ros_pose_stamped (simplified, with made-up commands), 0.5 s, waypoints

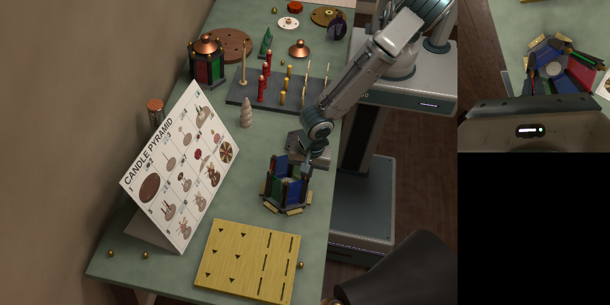R 498 -197 100, -1 0 -100, 0 -100 0, 2. Base. Camera 1329 -210 1145, -63 -16 -76, -24 97 0
pose: {position: {x: 0.4977, y: -0.1970, z: 0.1002}, orientation: {x: -1.000, y: 0.000, z: 0.003, w: 0.001}}
gripper: {position: 0.0018}
base: {forward: 0.0000, left: 0.0000, turn_left: 0.000}

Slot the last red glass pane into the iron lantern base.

pose: {position: {x: 0.4977, y: -0.1970, z: 0.0962}, orientation: {x: -1.000, y: 0.004, z: 0.002, w: 0.000}}
gripper: {position: 0.0178}
base: {forward: 0.0003, left: 0.0000, turn_left: 0.000}
